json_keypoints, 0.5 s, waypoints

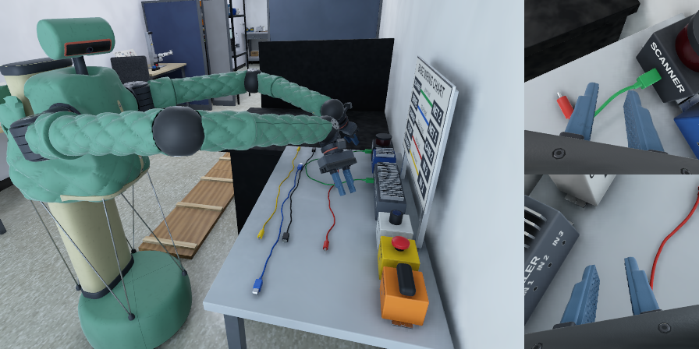R 992 -50 77, 40 -50 -77, -78 -63 0, 28. L 1003 383 76, 42 49 -76, 76 -65 0, 28. Base. Camera 979 -941 586, -25 85 -46, 96 26 -4
{"right": {"points": [943.6, 9.6, 169.5, 1010.1, -34.7, 76.9, 973.0, -64.9, 77.0]}, "left": {"points": [952.5, 323.7, 167.7, 1021.2, 367.2, 76.3, 984.7, 398.2, 76.1]}, "base": [0.0, 0.0, 0.000]}

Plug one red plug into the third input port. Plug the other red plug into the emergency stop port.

{"right": {"points": [949.3, -94.4, 159.3, 980.5, -168.5, 67.0, 932.9, -173.3, 67.3]}, "left": {"points": [964.2, 298.5, 164.3, 998.2, 372.6, 73.0, 950.7, 378.9, 73.0]}}
